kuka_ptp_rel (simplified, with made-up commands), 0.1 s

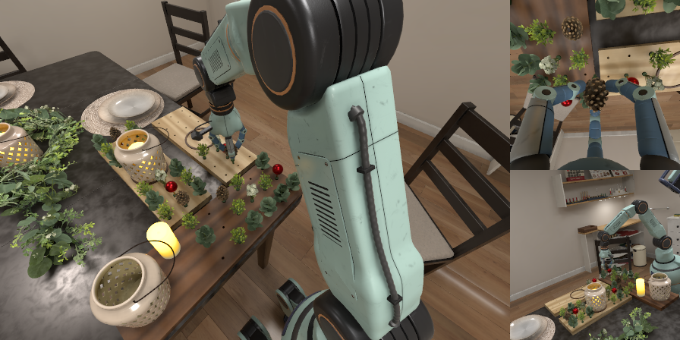R joints 13 16 97 -2 55 19, 458 -124 178, -1 -7 -100, 86 -51 3, 34, tips 0 -24 146, 22 13 146, -22 13 146. Torso joints 191. Base. Head -42 50. Camera 35 158 676, 48 -43 -76, -67 -74 0

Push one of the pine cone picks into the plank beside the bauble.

PTP_REL {A1 1.16, A2 2.50, A3 -2.56, A4 0.26, A5 -0.26, A6 -3.22}
GRIP(19.0)
